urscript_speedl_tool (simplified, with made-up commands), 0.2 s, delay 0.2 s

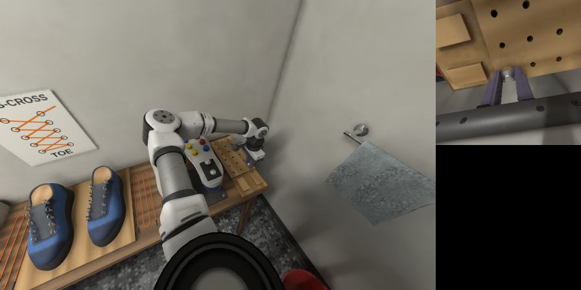R 156 614 469, 0 100 0, -43 0 90, 21. Base. Camera 639, 0 72 70, 100 0 0

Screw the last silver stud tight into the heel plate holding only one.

speedl(in_tool([0.004, -0.002, -0.228, 0.00, 0.00, 0.00]), a=5)
rq_move(255)
set_base([0.000, 0.000, 0.00])
